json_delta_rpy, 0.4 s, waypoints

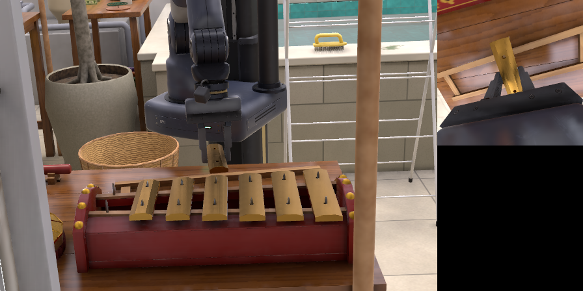R 388 233 76, 14 9 -99, 54 -84 0, 37. Base. Camera 1581 895 585, -83 -45 -34, -47 88 -5

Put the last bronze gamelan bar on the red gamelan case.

{"arm": {"position": {"x": 76.6, "y": -11.9, "z": 53.9}, "rotation": {"roll": 0.1, "pitch": 0.1, "yaw": 0.4}, "grip": 0.15}}
